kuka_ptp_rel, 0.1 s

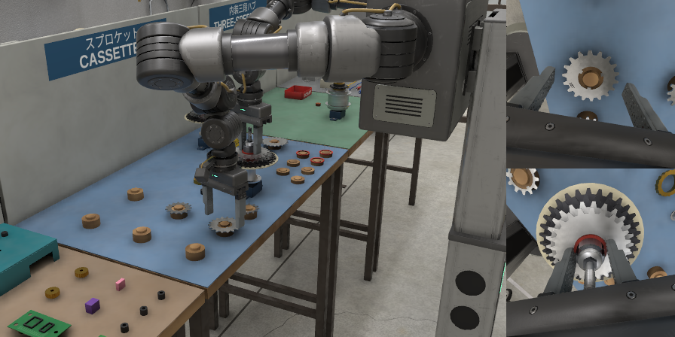R joints 99 -4 -113 94 -65 7 112, 468 8 130, 0 0 -100, 97 -25 0, 40. L joints 91 32 -123 118 -60 -14 68, 416 235 46, 0 0 -100, 97 -25 0, 89. Torso joints 826. Base. Camera -190 1253 648, 43 -82 -38, -89 -46 0

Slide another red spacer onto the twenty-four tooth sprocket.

R: PTP_REL {A1 -0.01, A2 -0.01, A3 -0.02, A4 -0.09, A5 0.01, A6 0.04, A7 -0.07}
R: GRIP(54.2)
L: PTP_REL {A1 -0.01, A2 -0.01, A3 0.00, A4 -0.08, A5 0.01, A6 0.05, A7 -0.06}
